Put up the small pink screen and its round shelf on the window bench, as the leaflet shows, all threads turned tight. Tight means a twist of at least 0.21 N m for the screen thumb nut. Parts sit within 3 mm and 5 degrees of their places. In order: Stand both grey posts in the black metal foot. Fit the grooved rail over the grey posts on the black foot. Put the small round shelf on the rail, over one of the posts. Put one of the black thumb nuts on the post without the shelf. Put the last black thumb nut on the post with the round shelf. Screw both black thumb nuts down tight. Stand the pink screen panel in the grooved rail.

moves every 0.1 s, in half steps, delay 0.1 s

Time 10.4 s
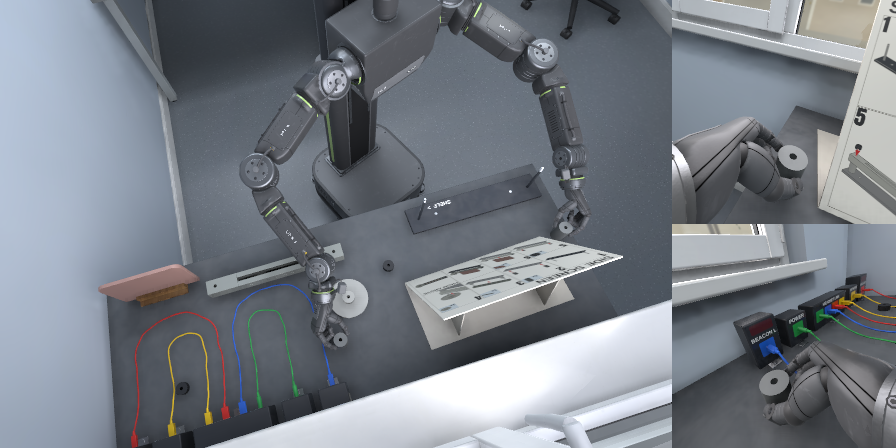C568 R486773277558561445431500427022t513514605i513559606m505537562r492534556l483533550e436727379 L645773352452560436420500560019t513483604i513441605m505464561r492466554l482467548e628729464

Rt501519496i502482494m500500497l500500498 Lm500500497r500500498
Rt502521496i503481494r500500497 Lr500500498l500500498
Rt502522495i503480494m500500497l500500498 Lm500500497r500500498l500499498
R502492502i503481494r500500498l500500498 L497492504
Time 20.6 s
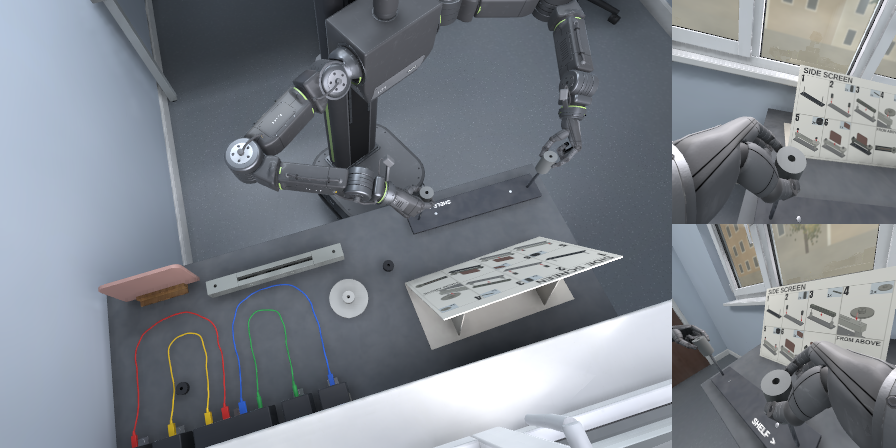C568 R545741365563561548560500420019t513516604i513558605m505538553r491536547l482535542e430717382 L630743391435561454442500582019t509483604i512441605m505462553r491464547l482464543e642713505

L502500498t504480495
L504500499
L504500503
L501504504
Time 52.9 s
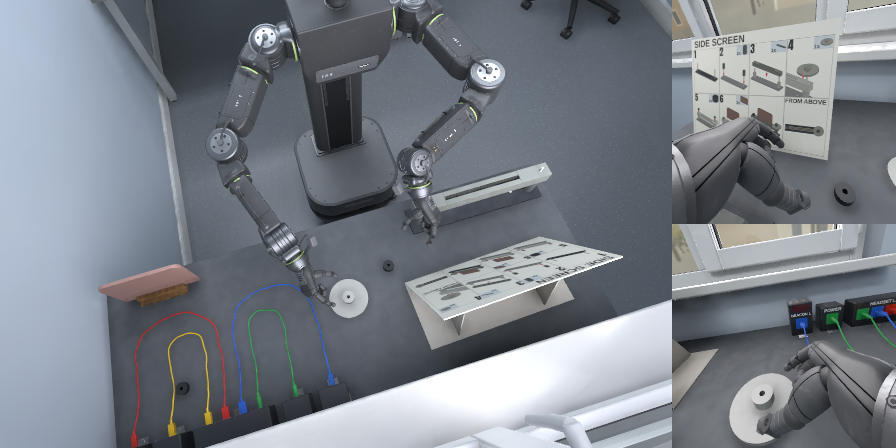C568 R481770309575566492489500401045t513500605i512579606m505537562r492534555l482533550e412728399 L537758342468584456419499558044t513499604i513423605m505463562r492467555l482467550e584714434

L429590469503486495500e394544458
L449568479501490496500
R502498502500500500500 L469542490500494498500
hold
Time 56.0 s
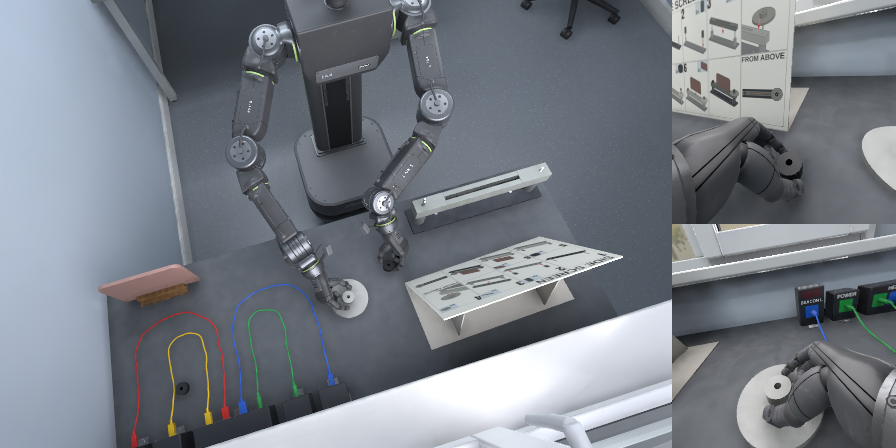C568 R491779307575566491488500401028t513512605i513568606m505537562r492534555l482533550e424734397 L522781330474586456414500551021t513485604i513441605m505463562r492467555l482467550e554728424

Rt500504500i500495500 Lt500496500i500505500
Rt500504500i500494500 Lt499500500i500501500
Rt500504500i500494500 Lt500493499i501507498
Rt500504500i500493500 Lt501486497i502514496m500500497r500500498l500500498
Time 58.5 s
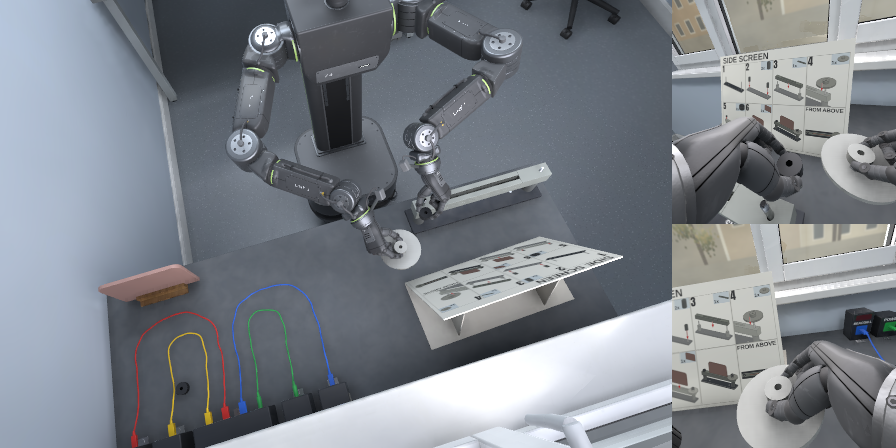C568 R529750335575566497496500400017t512518604i512558605m506538553r491535547l482534543e429723394 L547743356471586457417501556016t513481604i512444605m506462553r492465547l482465543e593695442

R609446584 L598466606502506500500e589490625
R599454576500492500500 L600474607502506500500
R574468558 L600478609502506500500
R544482536500496500500 L600478609500506500500
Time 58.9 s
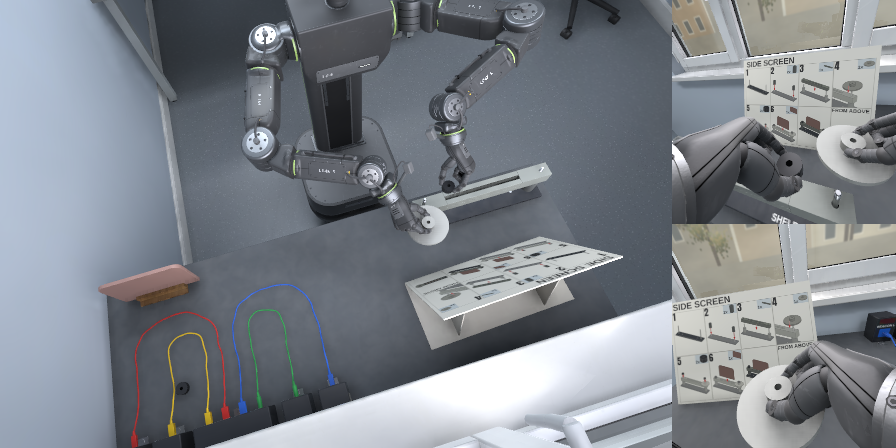C568 R546742348575566501501500400017t512518604i512558605m506538553r491536547l482535543e440720392 L562737372470586458419500559016t513481604i512444605m506462553r492464547l482465543e607693461

R519490518 L593480601500506500500
L581482590500506500500
L560486568
R498498502 L536492542
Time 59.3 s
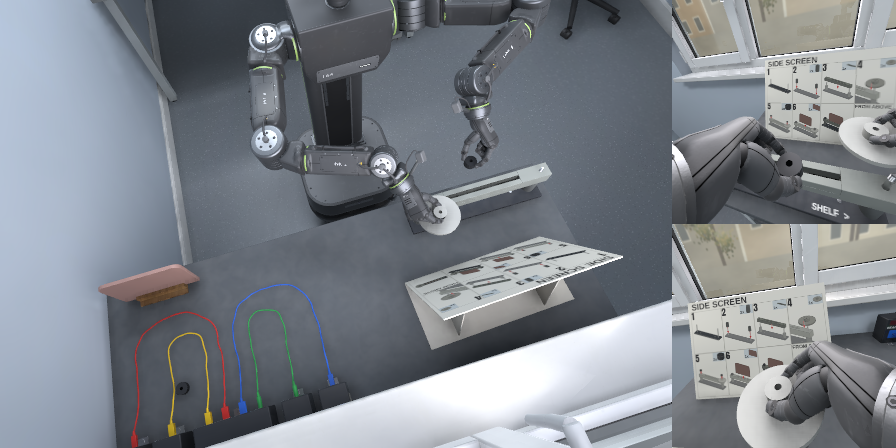C568 R552740352575566502502500400017t512518604i512558605m506538553r491536547l482535543e445719393 L577734388468585459421500561016t513481604i512444605m506462553r492464547l482465543e616697483

hold
hold
hold
hold
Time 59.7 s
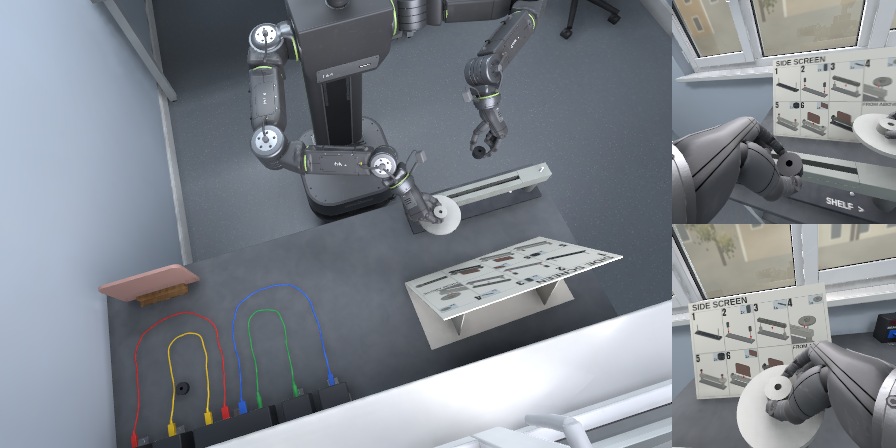C568 R552740352575566502502500400017t512518604i512558605m506538553r491536547l482535543e445719393 L582733393468585459422500562016t513481604i512444605m506462553r492464547l482465543e617699490

hold
hold
R496498501 L496498501
R494498501 L494498501
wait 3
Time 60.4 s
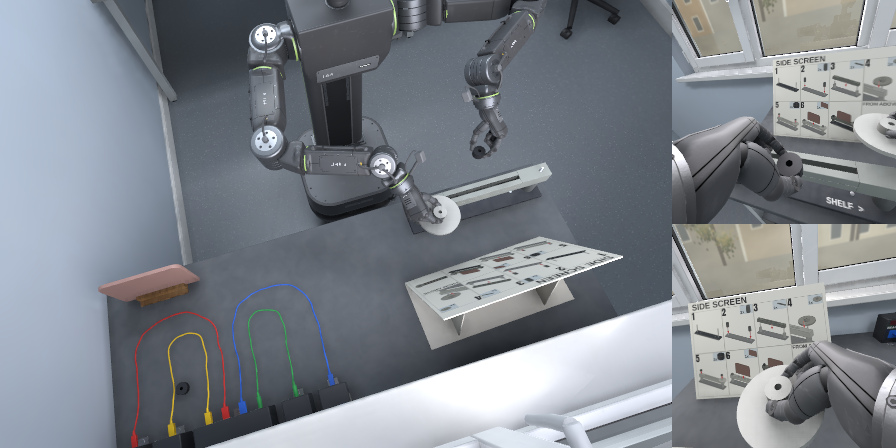C568 R552740352575566502502500400017t512518604i512558605m506538553r491536547l482535543e445719393 L582733393468586460422500562016t513481604i512444605m506462553r492464547l482465543e617699490

hold
R482500529
R468502555
R458504575498500500500
R455504577e453512502
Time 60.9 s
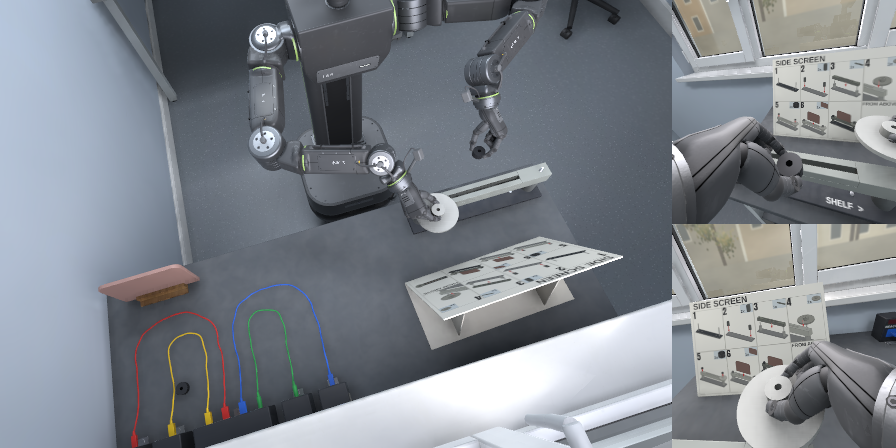C568 R550740355575566502502500400017t512518604i512558605m506538553r491536547l482535543e442720393 L582733393468586460422500562016t513481604i512444605m506462553r492464547l482465543e617699490

R465502558e463508502
Re477502501
hold
hold
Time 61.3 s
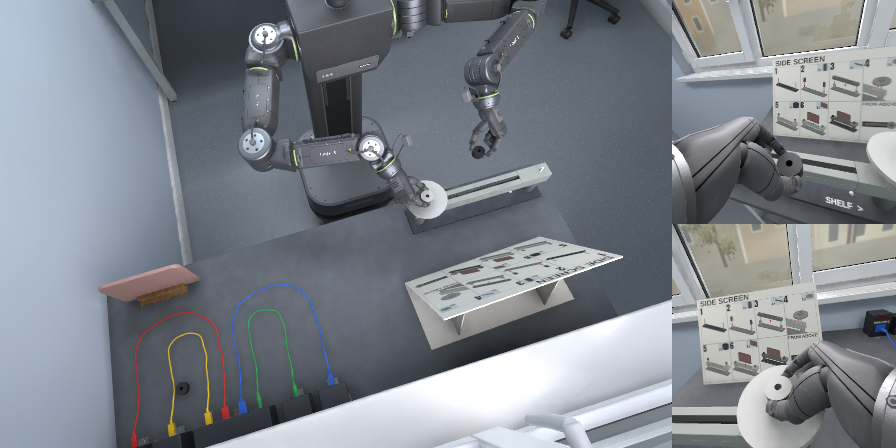C568 R545741365575566501502499400017t512518604i512558605m506538553r491536547l482535543e436722393 L581733393468586459422500562016t513481604i512444605m506462553r492464547l482465543e617699490

R497498504
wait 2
R498502502
R498508502
R498512502
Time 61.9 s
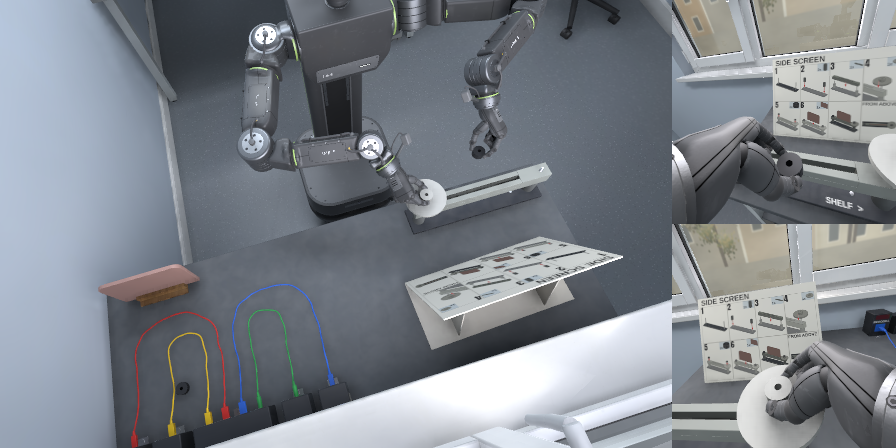C568 R545741365575566501502499400017t512518604i512558605m506538553r491536547l482535543e436722393 L582733393468586460422500562016t513481604i512444605m506462553r492464547l482465543e617699490

R498512502
R498512502
R498512502
R498512502
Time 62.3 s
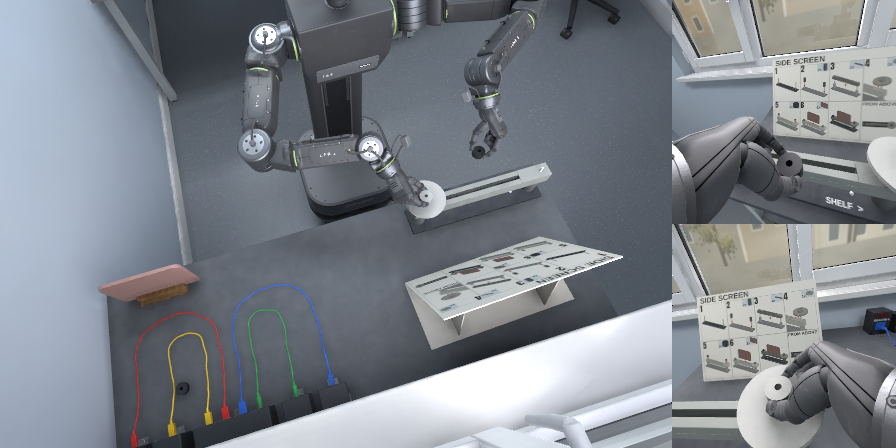C568 R545743365575566501502499400017t512518604i512558605m506538553r491536547l482535543e436723393 L582733393468586460422500562016t513481604i512444605m506462553r492464547l482465543e617699490

R498510502
R498508502 Lt500482496
R500506500
R500504502
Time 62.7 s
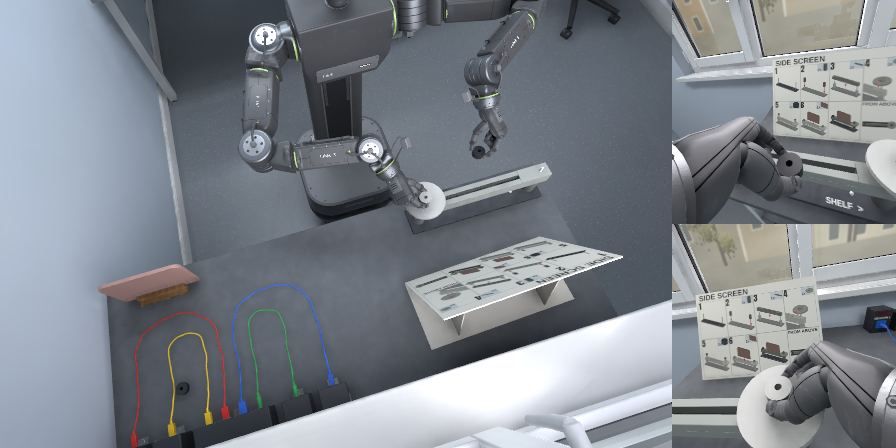C568 R545745365575566501502499400017t512518604i512558605m506538553r491536547l482535543e436724393 L582733393468586460422500562016t513482604i512444605m506462553r492464547l482465543e617699490

R499502504
R497502505
R495502505
R493502503
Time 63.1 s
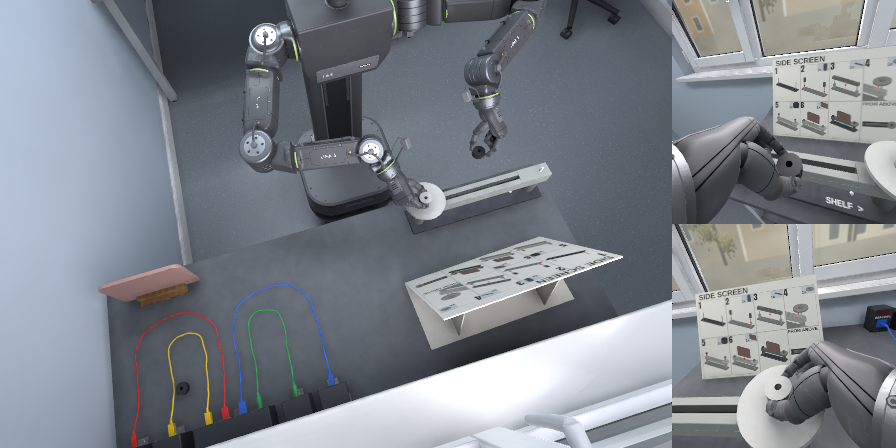C568 R545746365575566501502499400017t512518604i512558605m506538553r491536547l482535543e436725393 L582733393468586460422500562016t512482604i512444605m506462553r492464547l482465543e617699490

R494502501 Lt503482495
R494502499
R496502497
R498502500
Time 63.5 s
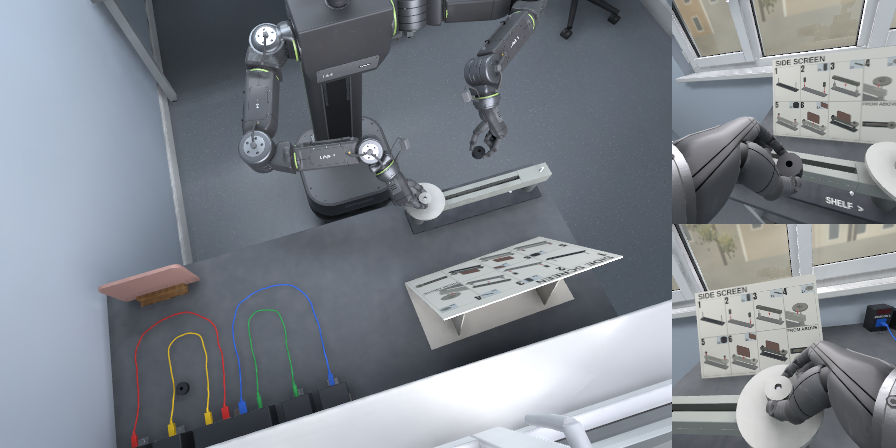C568 R544746365575566501502499400017t512519604i512558605m506538553r491536547l482535543e435725394 L582733393468586460422500562016t512482604i512444605m506462553r492464547l482465543e617699490

hold
hold
hold
R498512502
